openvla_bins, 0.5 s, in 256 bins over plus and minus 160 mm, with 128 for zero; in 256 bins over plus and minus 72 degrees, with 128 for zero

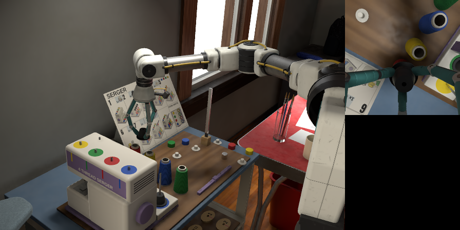R -112 70 1454, -5 89 45, -60 33 -73, 30, tips 0 -20 198, 20 12 199, -19 11 198. Base. Camera 1668, 4 -89 -44

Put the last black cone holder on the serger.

83 142 59 128 128 128 23 128 128 128 128 128 128 128 128 128 128 128 128
